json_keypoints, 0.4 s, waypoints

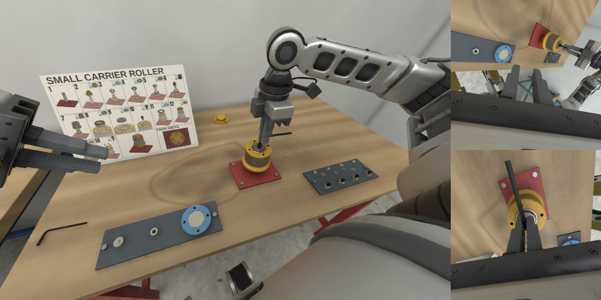R 354 -278 151, -1 0 -100, -97 25 1, 5. L 352 78 240, 0 -71 -71, 0 -71 71, 22. Base. Camera 113 -37 419, 64 -32 -70, -45 -89 0
{"right": {"points": [354.7, -278.7, 271.1, 365.8, -281.3, 151.0, 341.3, -275.0, 151.3]}, "left": {"points": [352.6, 163.0, 324.5, 352.3, 63.4, 254.3, 352.4, 92.9, 224.8]}, "base": [0.0, 0.0, 0.000]}

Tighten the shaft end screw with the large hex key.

{"right": {"points": [356.4, -279.0, 279.5, 365.7, -278.7, 159.5, 345.7, -279.0, 159.6]}, "left": {"points": [352.6, 162.9, 324.5, 352.4, 63.3, 254.3, 352.5, 92.8, 224.8]}}
